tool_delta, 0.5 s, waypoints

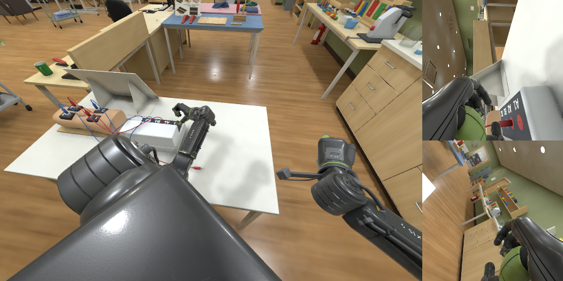R 362 399 250, 55 78 30, 20 -48 85, 18, tips 17 24 107, 17 70 107, 6 44 74, -10 41 65, -21 39 60. L -190 547 570, -79 61 -6, 21 17 -96, 18, tips 17 -24 107, 17 -70 108, 6 -43 74, -10 -41 64, -21 -40 57. Base. Head 45 52. Camera 651, 0 79 61, 100 0 0

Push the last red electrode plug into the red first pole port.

R500500500500500500501t500500500i500500500m500500499r500500500l499500500 L549553432545550518499t500501500i500500500m500500500r500501502l501501502 B500500500 E499500
